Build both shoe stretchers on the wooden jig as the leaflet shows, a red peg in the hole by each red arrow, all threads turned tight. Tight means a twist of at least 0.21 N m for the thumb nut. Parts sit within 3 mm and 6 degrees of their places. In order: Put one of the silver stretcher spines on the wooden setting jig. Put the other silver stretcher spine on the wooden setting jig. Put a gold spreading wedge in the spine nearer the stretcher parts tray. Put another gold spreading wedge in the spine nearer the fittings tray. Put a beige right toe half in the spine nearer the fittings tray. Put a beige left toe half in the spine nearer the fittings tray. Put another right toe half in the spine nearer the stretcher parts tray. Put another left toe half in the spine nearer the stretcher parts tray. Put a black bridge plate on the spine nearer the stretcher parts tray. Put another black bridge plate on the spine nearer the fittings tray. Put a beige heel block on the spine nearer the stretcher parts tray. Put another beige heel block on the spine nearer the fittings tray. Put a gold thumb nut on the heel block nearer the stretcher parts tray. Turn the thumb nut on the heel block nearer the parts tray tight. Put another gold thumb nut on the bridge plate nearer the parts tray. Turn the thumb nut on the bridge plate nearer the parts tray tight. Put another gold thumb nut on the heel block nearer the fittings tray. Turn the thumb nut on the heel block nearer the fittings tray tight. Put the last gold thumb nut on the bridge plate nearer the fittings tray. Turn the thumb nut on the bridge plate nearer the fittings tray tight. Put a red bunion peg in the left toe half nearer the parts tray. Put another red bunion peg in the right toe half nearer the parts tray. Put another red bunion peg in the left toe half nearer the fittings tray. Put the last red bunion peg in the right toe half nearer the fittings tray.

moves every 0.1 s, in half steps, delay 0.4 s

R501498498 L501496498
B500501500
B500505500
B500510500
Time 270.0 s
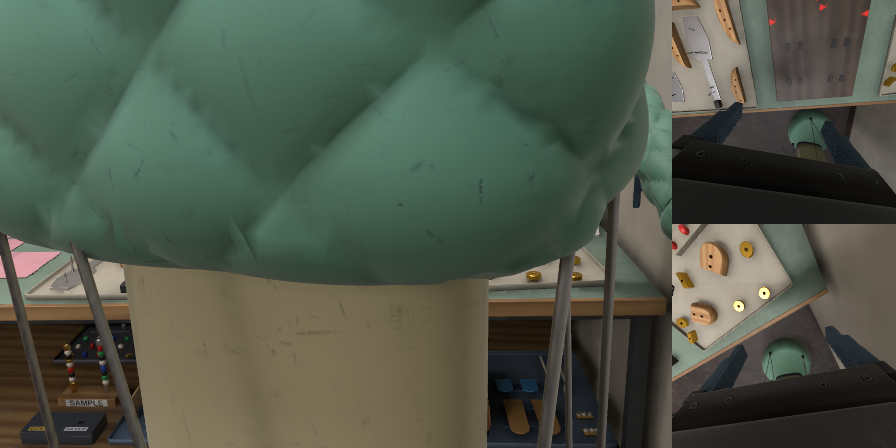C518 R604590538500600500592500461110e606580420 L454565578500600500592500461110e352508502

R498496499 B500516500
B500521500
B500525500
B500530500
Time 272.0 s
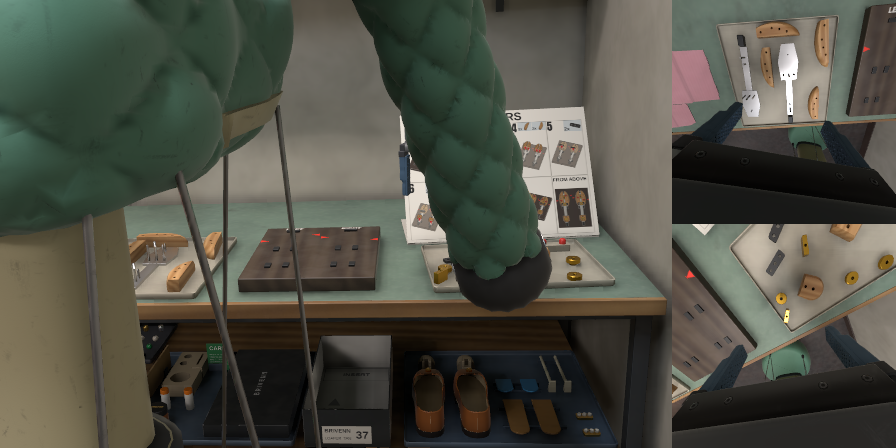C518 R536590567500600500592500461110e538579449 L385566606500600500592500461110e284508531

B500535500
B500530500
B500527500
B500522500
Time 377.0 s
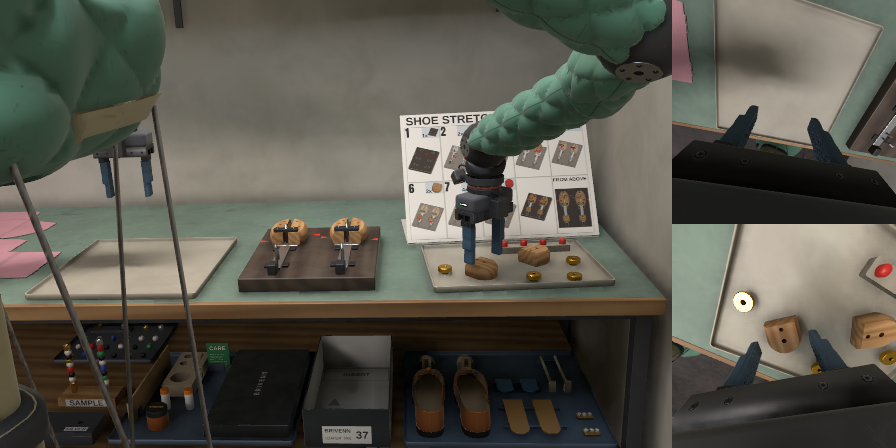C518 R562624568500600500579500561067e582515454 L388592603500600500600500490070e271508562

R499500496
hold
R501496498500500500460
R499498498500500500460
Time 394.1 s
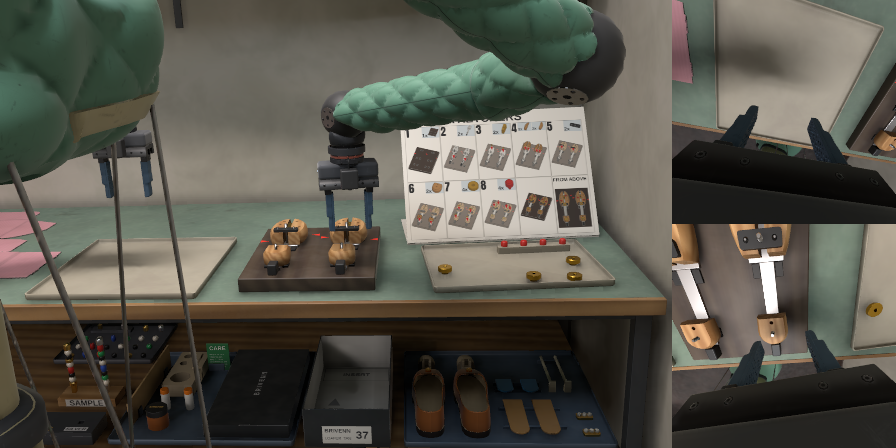C518 R504605575500600500598500520059e574518472 L387592603500600500600500490070e271508562

R596518495500422500500e514478490
R586534494500428500500e505492496
R572552496499436498500e495504506
R547556497501452498500e487516514
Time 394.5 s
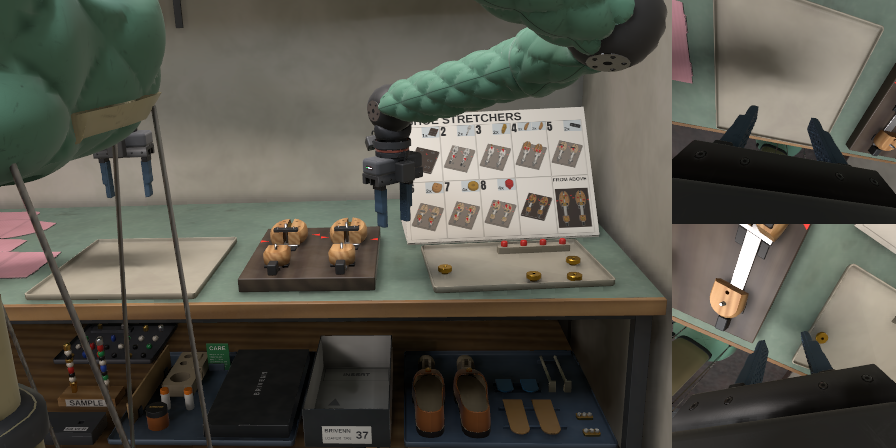C518 R526605574500600500571500571041e581509466 L388592603500600500600500490070e271508562

R522548496502470499500e486520517
R508528498500486500500
R499510498500494500500
R499500496
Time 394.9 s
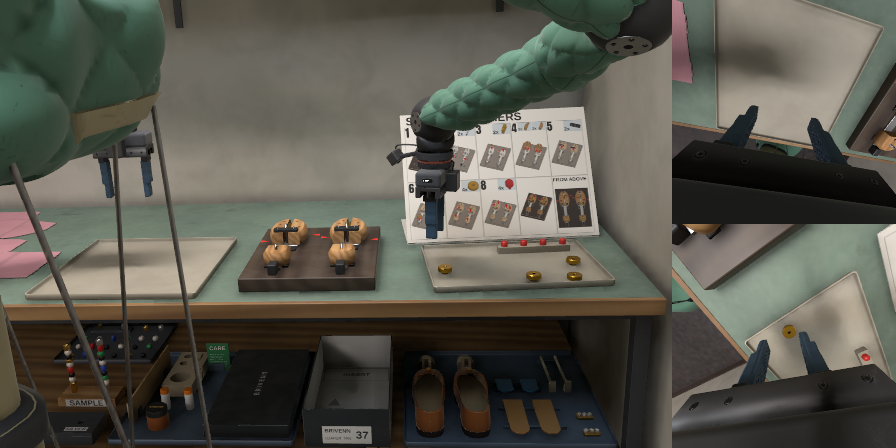C518 R543614574500600500527500596042e582508464 L387592603500600500600500491070e271508562

hold
hold
hold
R502522499
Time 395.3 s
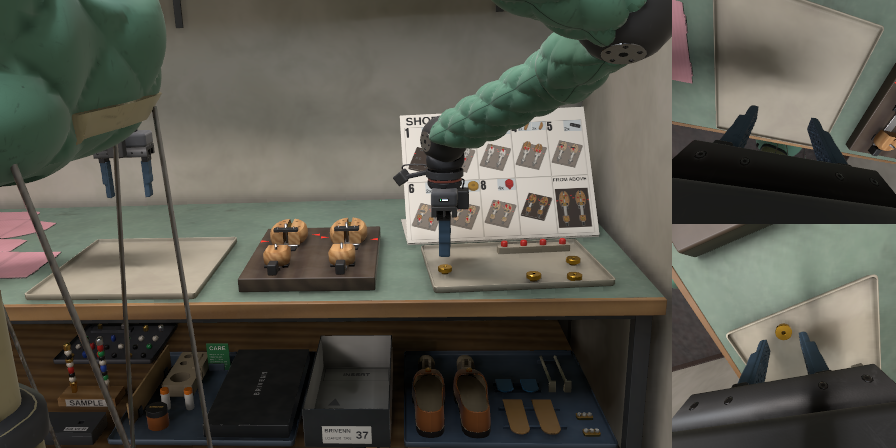C518 R545620574500600500517500599042e581509465 L388592603500600500600500490070e271508562

R500544500
R498544499
R500526500502500499460
R501512498500500500460
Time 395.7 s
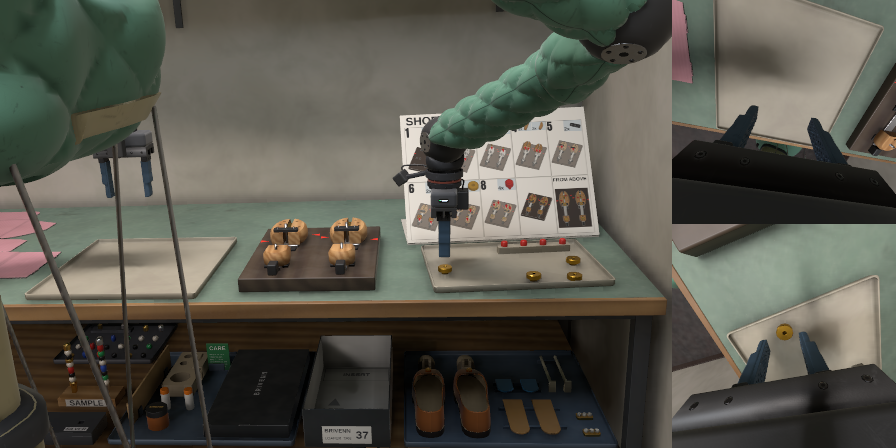C518 R545620573500600500517500599042e581510465 L388592603500600500600500490070e271508562

R501502496500500500460
R501498498500500500460
hold
hold
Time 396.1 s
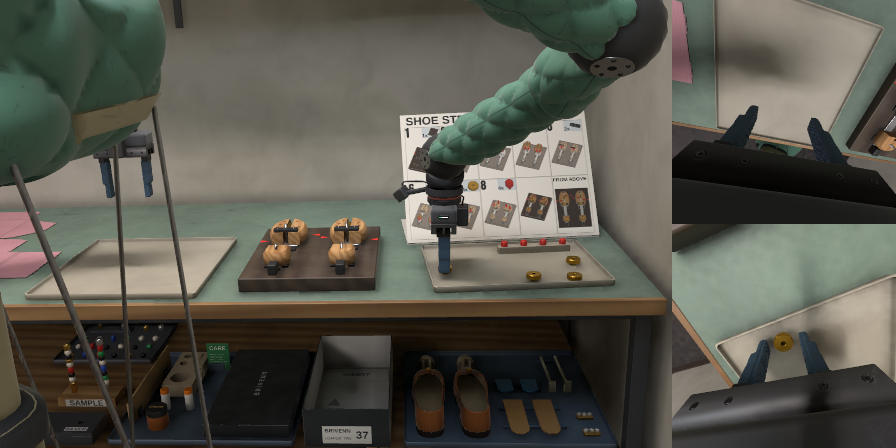C518 R545629574500600500517500599042e579514466 L388592603500600500600500490070e271508562

R499494498
R499476498
R498454499502498499500
R491426498502486499500
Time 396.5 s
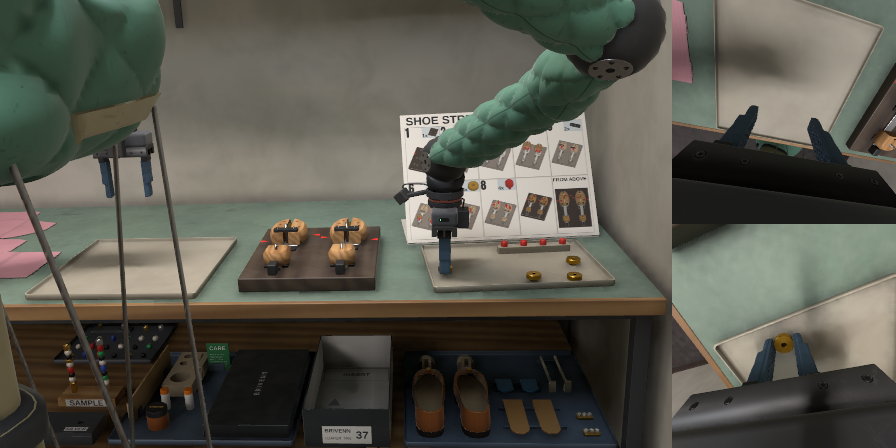C518 R545629574500600500517500599026e578514466 L387592603500600500600500490070e271508562

R477410498500470500500e514460511
R452412501498452501500e507460523
R428432502498440501500e495474535
R412454505500432500500e486488546
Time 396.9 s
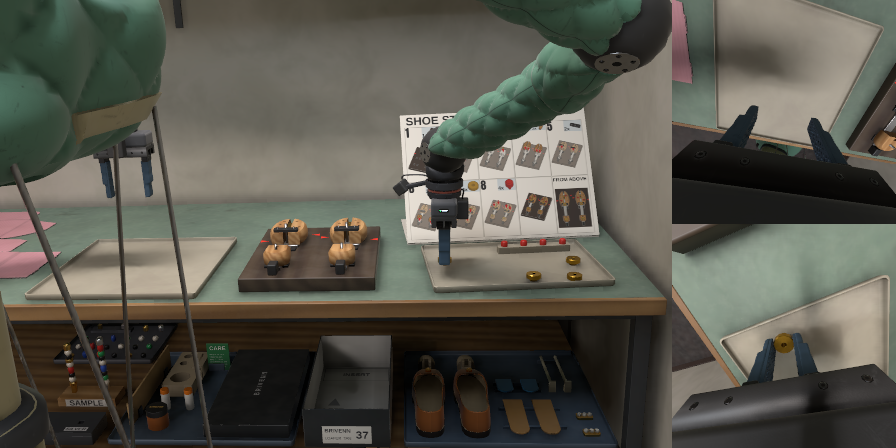C518 R544621574500600501513499599026e581510465 L388592603500600500600500490070e271508562

R402468506500426500500e478496554
R399480504500424500500e475496557
R397486503500422500500
R401492502500424500500
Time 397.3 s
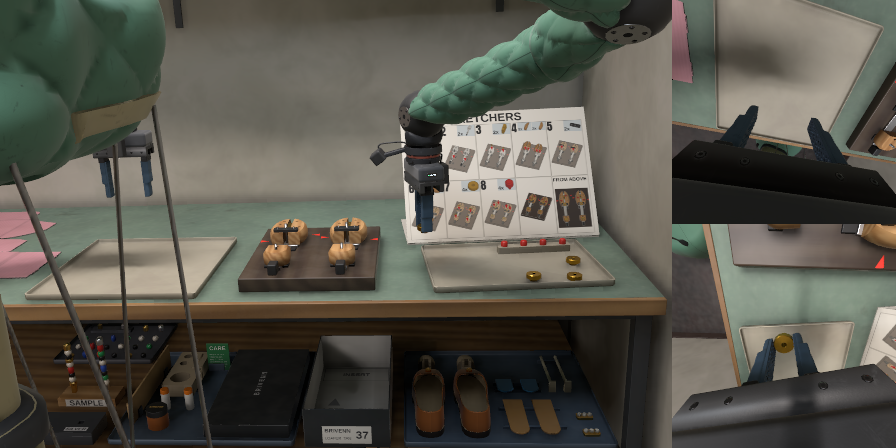C518 R530606575500600500471500596026e582503469 L387592603500600500600500490070e271508562

R397496503500424500500
R399498502500426500500
R401498504500426500500
R399496504501422502500e450500573
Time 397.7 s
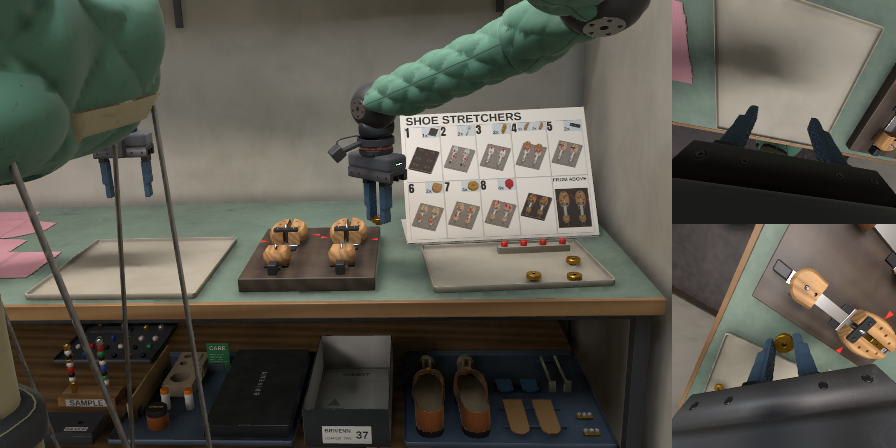C518 R508603576500600500423500563026e577502480 L387592603500600500600500490070e271508562

R399496502499424502500e447498574
R399496502500426500500e444498573
R409496502500432500500e443498569
R430496502501446502500
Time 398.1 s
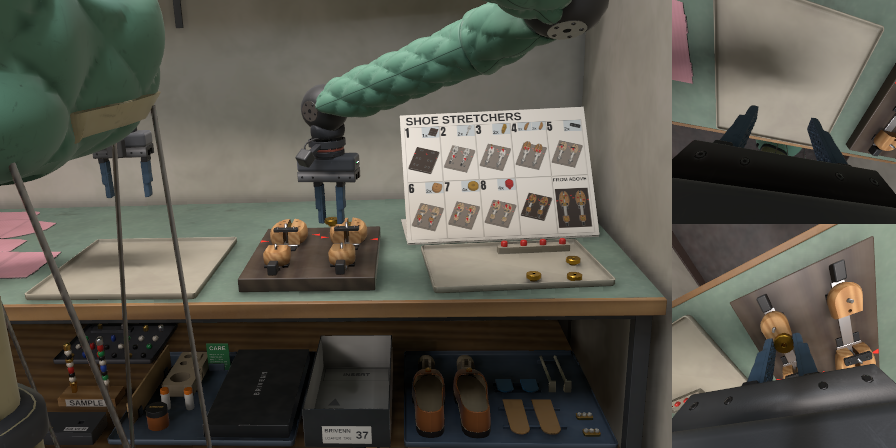C518 R485603578500600500401500511026e569502494 L387592603500600500600500490070e271508562

R452498499501462502500
R479496498500482500500
R495496497500494500500
hold
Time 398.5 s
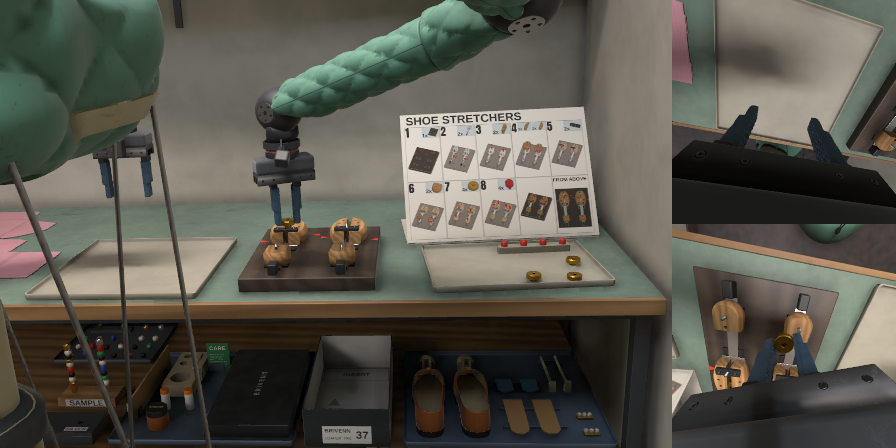C518 R466603579500600500408500462026e559501507 L387592603500600500600500490070e271508562

R501498498
R499500498
R499518498
R501534498
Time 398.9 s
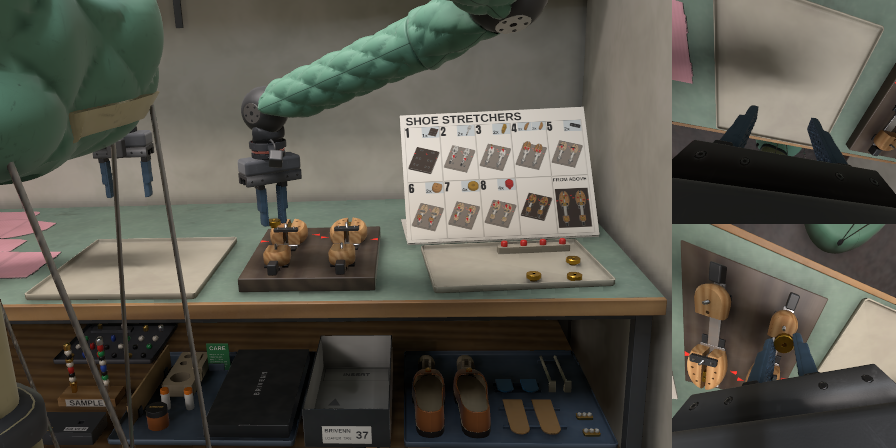C518 R463603579500600500411500454026e557500509 L388592603500600500600500490070e271508563

R501534496
R501524496
R501516498
R501510498
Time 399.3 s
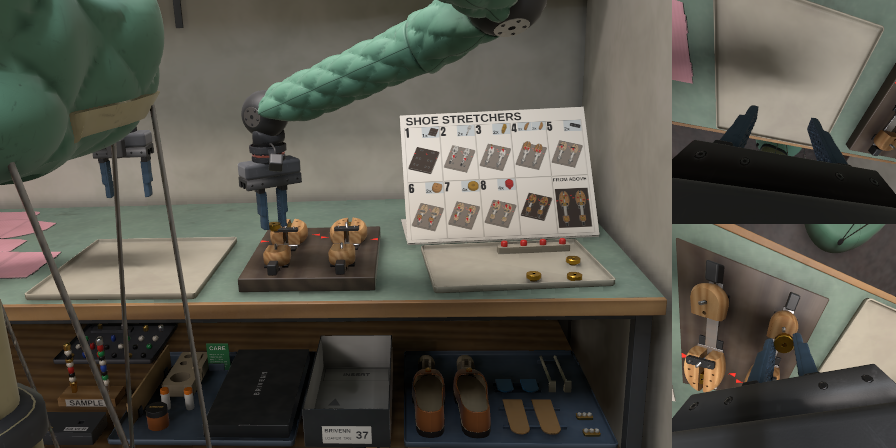C518 R463607579500600500411500454026e556503509 L387592603500600500600500490070e271508562

R501508498
R501510498502508499500
R501506498500548500500
R501500498500592500500
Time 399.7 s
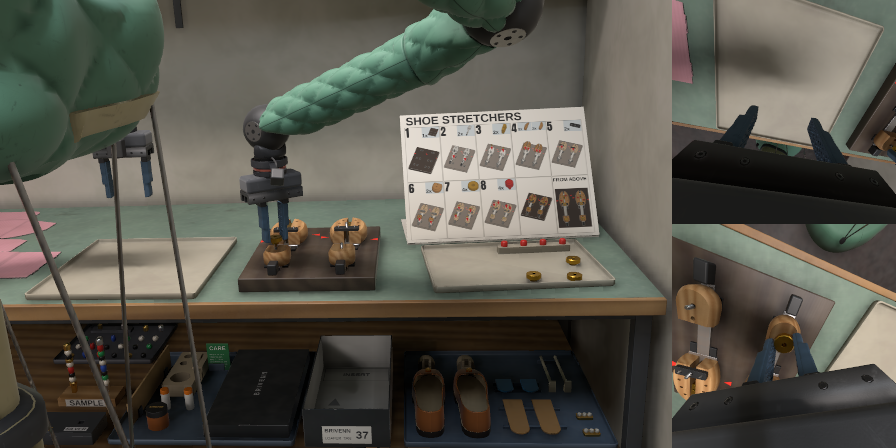C518 R463612579500600500411500454026e555505508 L387592603500600500600500490070e271508562

R501500496500614500500e492546481
R501500496500616500500
R499500496500618500500
R499500496500618500500
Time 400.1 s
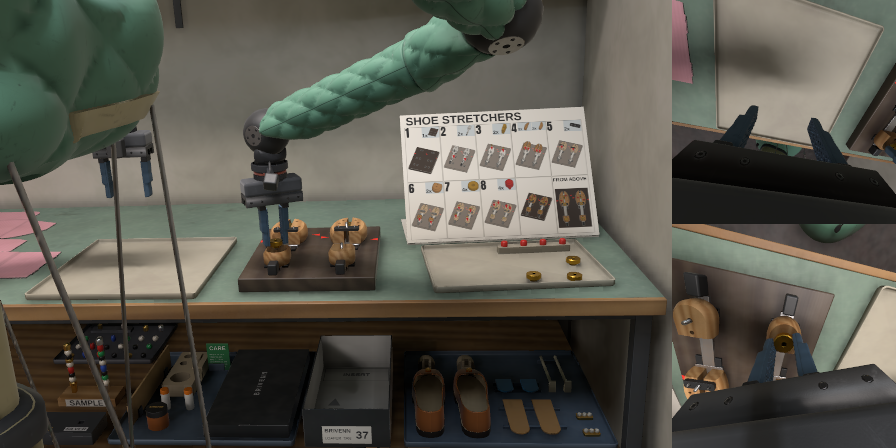C518 R463613579500600500401500489025e555510506 L387592603500600500600500490070e271508562

R501500496500616500500
R501500496500618500500e485548477
R501500496500616500500
R499500498500616500500
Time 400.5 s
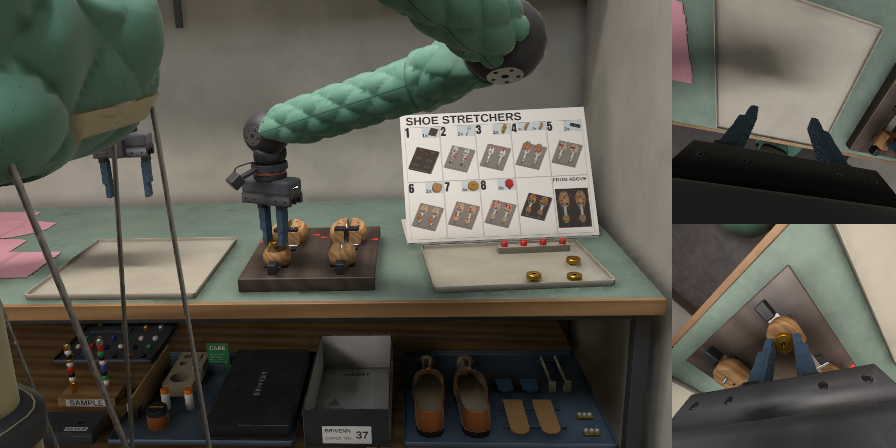C518 R463613579500600500427500569025e554520500 L387592603500600500600500490070e271508562

R499500498500616500500
R499500498500618500500e476550476
R499500498502616499500
R499500498502616499500
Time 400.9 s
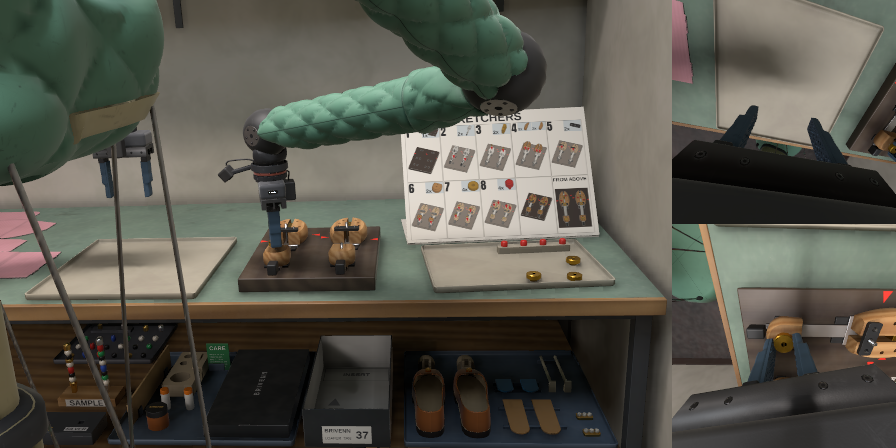C518 R463613579500600500506500600025e552530493 L387592603500600500600500490070e271508562

R499500498501616502500
R501500498501618502500e465554473
R499500498502618499500
R499500498500616500500
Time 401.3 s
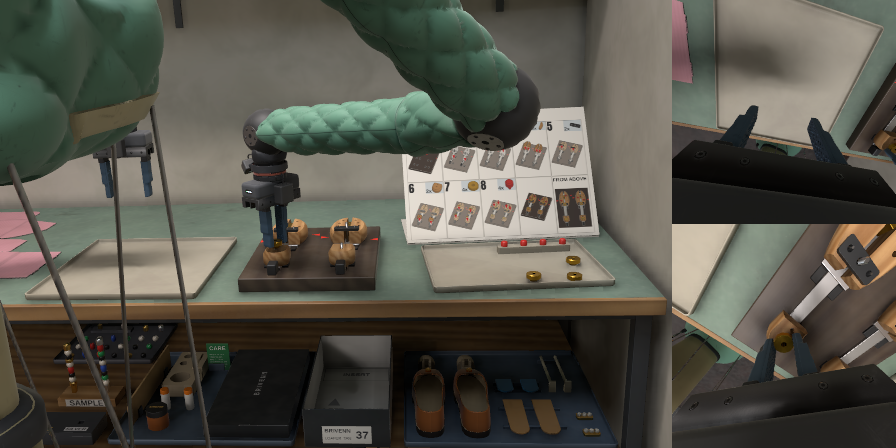C518 R463613579500600500581500559025e548541486 L387592603500600500600500490070e271508563

R499500498500618500500e450554473
R499500498502616499500
R499500498502618499500
R499500498500616500500e439552476
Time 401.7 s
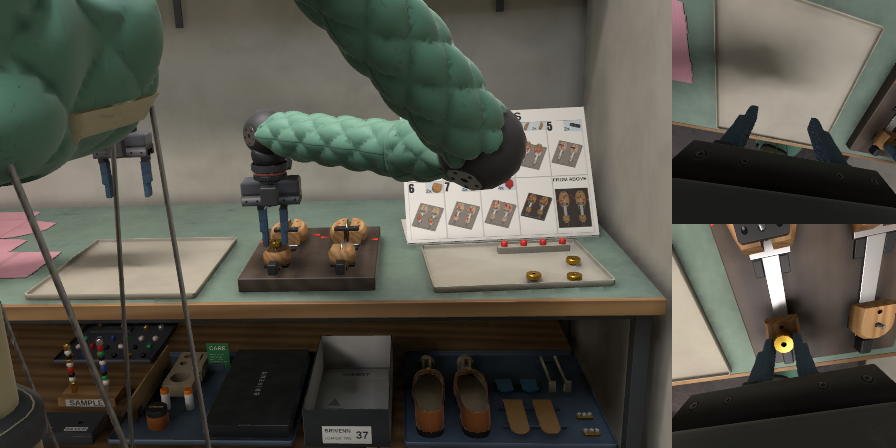C518 R463613579500600500596500474025e540554479 L387592603500600500600500490070e271508563

R499500498500618500500
R499500498500612500500
R499500498500582500500
R499500498502548499500e468518497
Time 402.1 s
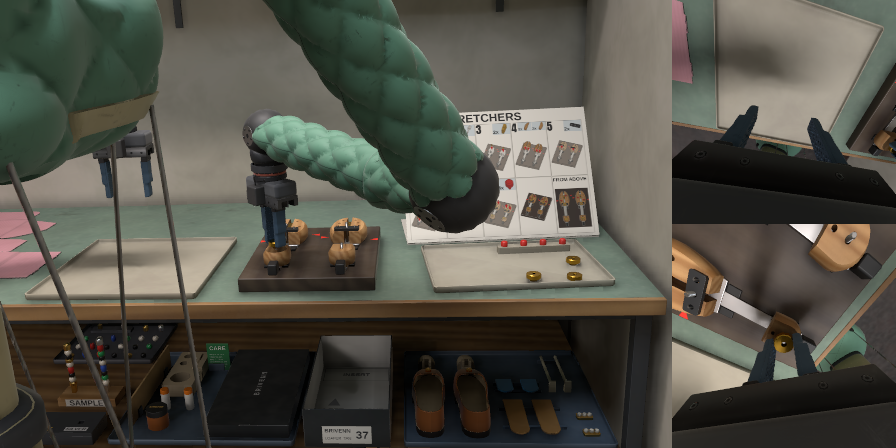C518 R463613579500600500541500409025e529565471 L387592603500600500600500490070e271508563

R501500498502524499500
hold
hold
R499500498500498500510
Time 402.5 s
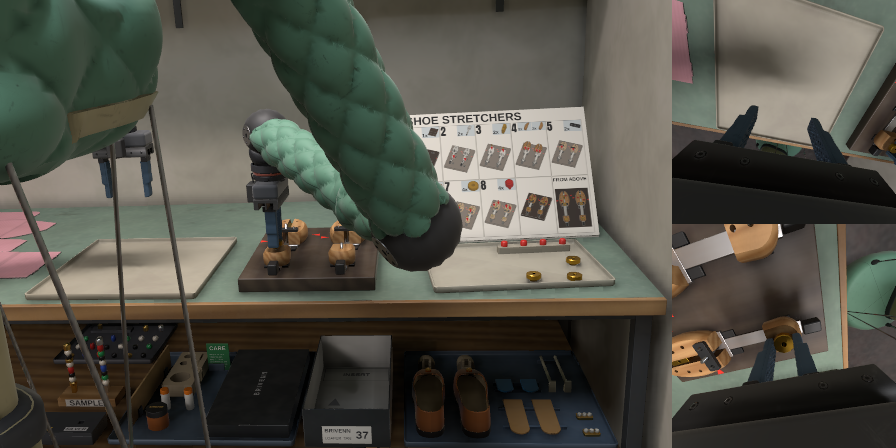C518 R463613579500600500480500402025e518573466 L387592603500600500600500490070e271508563

R499500498500498500509
hold
hold
R499496498500492500500
R499496498500452500500
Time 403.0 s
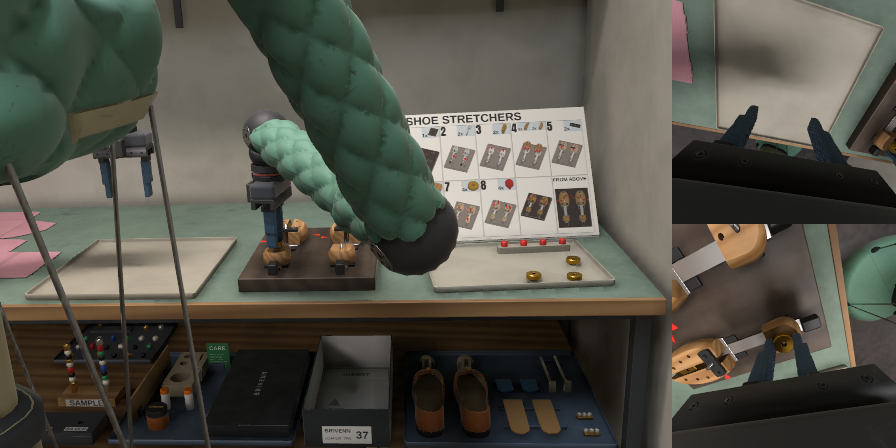C518 R463613579500600500476500403025e518574466 L387592603500600500600500490070e271508563

R501496498500412500500
R503496497500392500500e564446542
R501496498501390502500
R504496499501388502500
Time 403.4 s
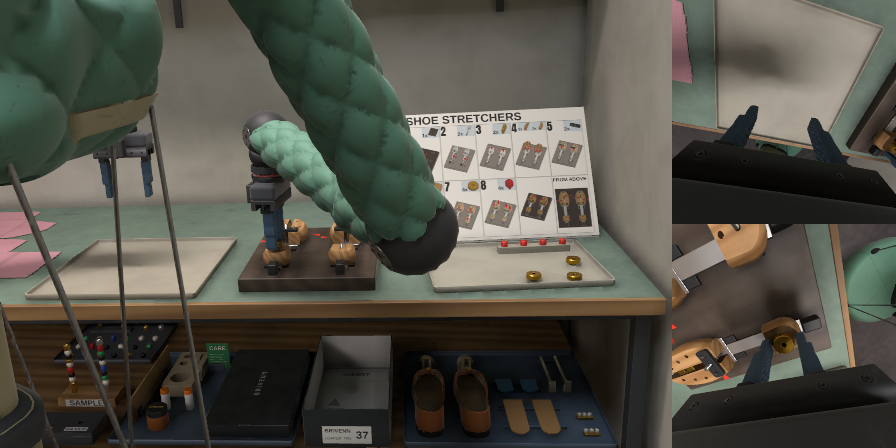C518 R462614579500600500483500401034e520572467 L387592603500600500600500490070e271508563

R501496498500388500500e546444543
R499496498500390500500
R501496498498390501500
R501496496498390501500
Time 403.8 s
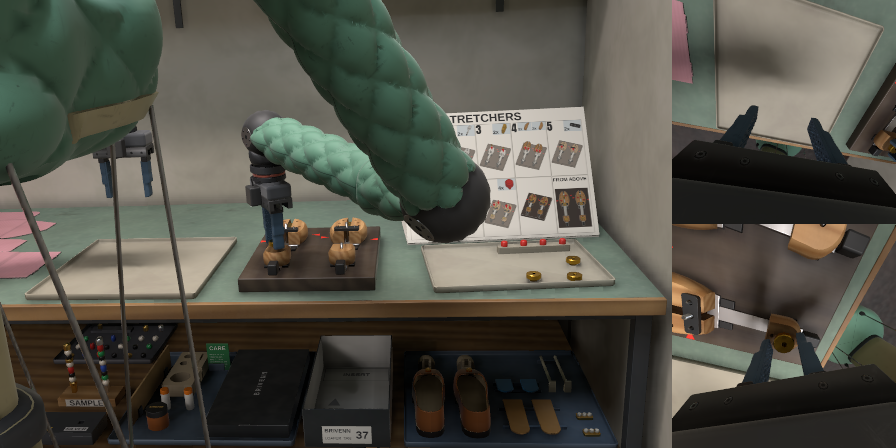C518 R463614579500600500559500419034e534561474 L388592603500600500600500490070e271508563

R501496498500390500500e531446541
R501496498501390502500
R501496498498392501500
R501496498498390501500
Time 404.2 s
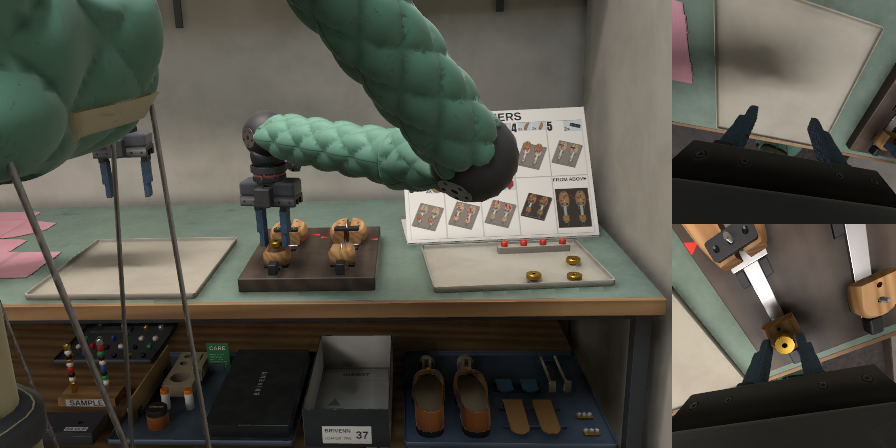C518 R463614579501600500599499489034e543550481 L387592603500600500600500490070e271508563

R501496498500390500500e516450539
R501496498500388500500
R501496498500390500500
R501496498500390500500
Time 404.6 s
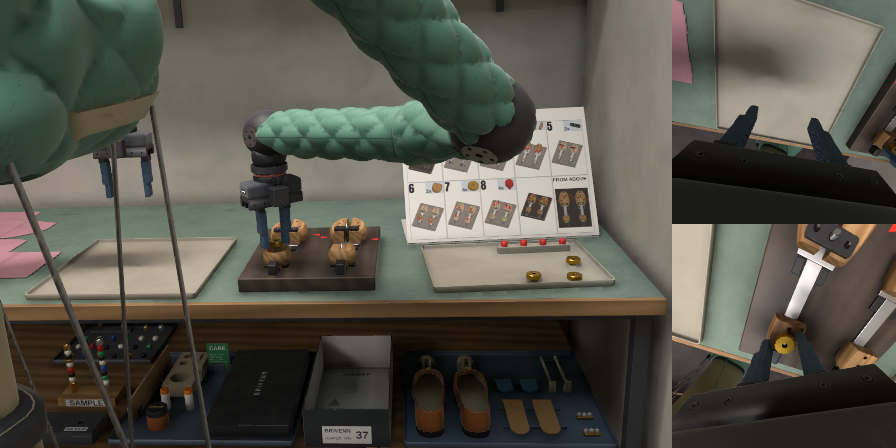C518 R463614579500600500575500566034e549539488 L387592603500600500600500490070e271508563

R501496498500388500500
R499496498498388501500e503452539
R499496498498390501500
R501496498500390500500
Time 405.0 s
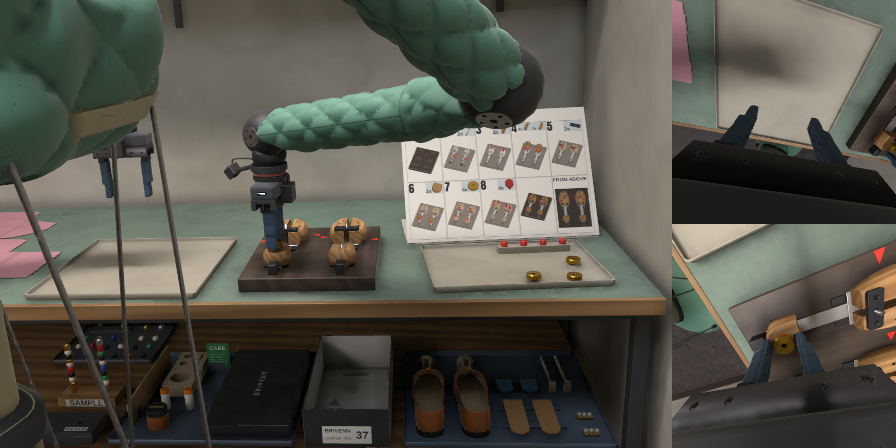C518 R463614579501600500502500600034e553528495 L387592603500600500600500490070e271508563

R501498496500396500500
R501496498500422500500
R501496498501454502466
R501498498501480502500
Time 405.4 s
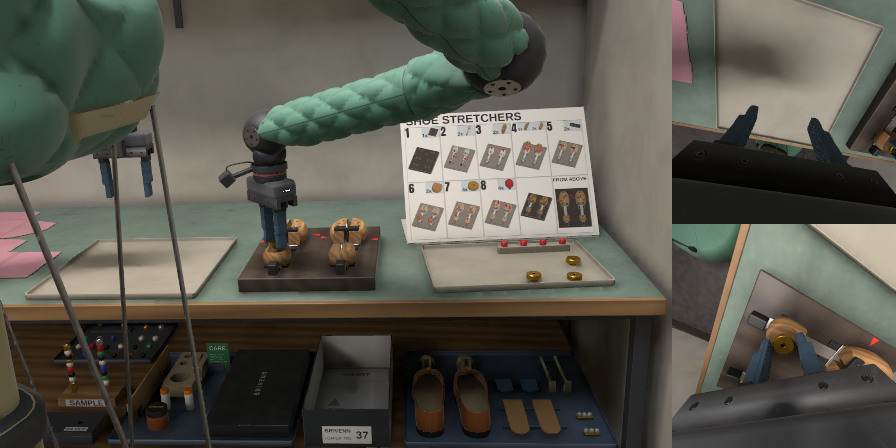C518 R463614579500600500427500568034e554518501 L387592603500600500600500490070e271508563

R501498498500494500500
R501496498
R501496498500508500500
R501498498500548500500e491516498
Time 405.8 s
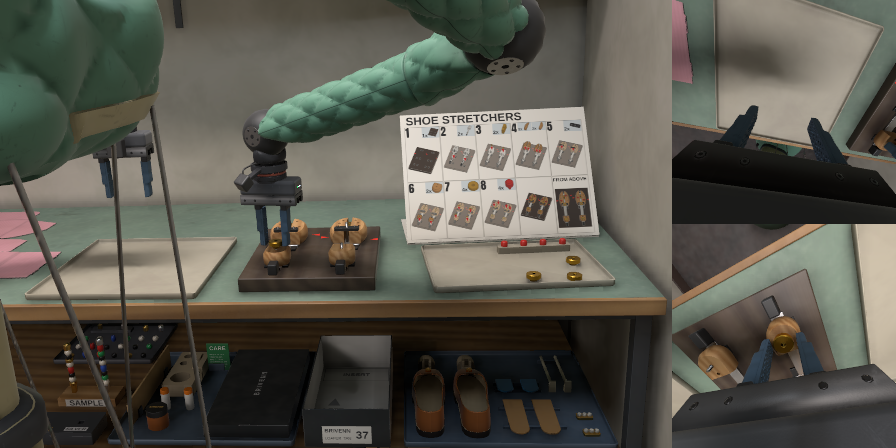C518 R463614579500600500403500524033e555514503 L387592603500600500600500490070e271508563

R501498498500592500500
R501498498500610500500
R501498498500614500500
R499498498500612500500
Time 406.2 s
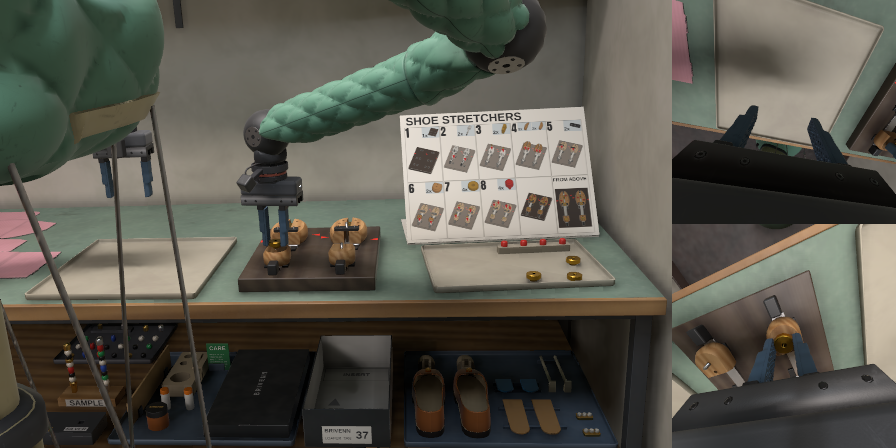C518 R463614579500600500404500530025e555515503 L387592603500600500600500490070e271508562

R499500498500612500500e482546480
R499498498500614500500
R499498498500616500500
R499498498500616500500
